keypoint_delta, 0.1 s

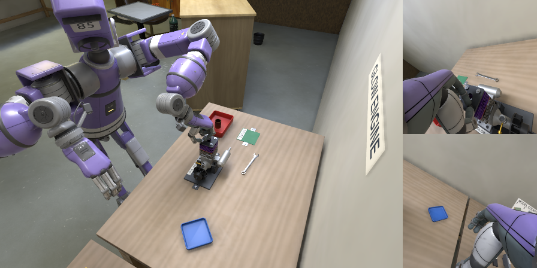R -260 534 395, 0 100 0, 78 0 -62, 69, tips 15 5 125, 21 89 125, 4 89 126, -12 89 122. L 1 638 653, 0 100 0, -91 0 -42, 0, tips 17 -35 106, 19 -56 108, 6 -44 72, -10 -40 64. Base. Camera 796, 0 68 74, 100 1 0

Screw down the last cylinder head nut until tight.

R500500501497500502504500496t500500500i500500500m500500500r500499500 L502500500499500509503500490t501495498i501504498m500500497r500500497 B500500500
